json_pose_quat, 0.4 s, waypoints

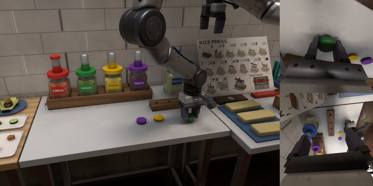R 160 -61 350, -1 1 -100, -98 17 1, 94. L 34 121 32, 0 0 -100, 9 100 0, 42. Base. Camera -560 677 515, 79 -43 -44, -47 -88 0
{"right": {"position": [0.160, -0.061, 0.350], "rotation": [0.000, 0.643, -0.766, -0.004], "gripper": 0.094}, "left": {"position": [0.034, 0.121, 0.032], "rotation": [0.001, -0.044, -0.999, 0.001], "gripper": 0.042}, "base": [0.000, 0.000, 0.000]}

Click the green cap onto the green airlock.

{"right": {"position": [0.160, -0.060, 0.350]}, "left": {"position": [0.051, 0.135, 0.108], "rotation": [0.003, -0.044, -0.999, 0.006], "gripper": 0.033}}
